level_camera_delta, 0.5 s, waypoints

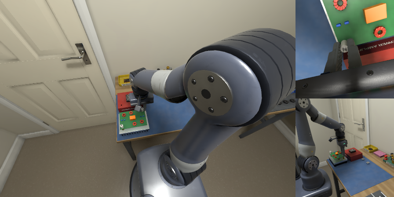R -29 533 333, 0 100 0, -98 0 -18, 13. Base. Camera 624, 0 80 60, 100 0 0

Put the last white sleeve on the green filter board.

R500506500500500500496
